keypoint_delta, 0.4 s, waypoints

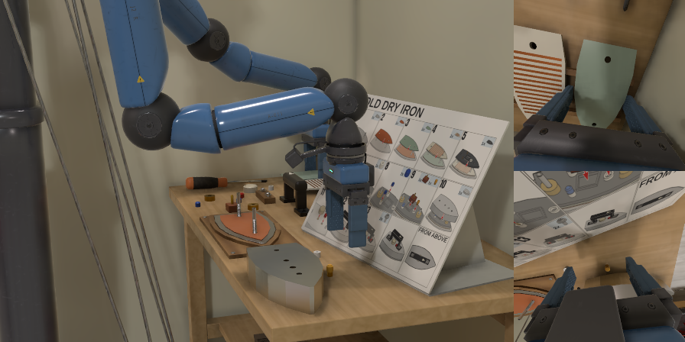R 140 423 1399, 0 100 0, 26 0 -97, 94. L 137 475 2091, 0 100 -1, -26 0 96, 91. Base. Camera 1296, -1 22 98, 100 3 0

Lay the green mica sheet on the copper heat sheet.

L499500499506500487498501516 B500500500
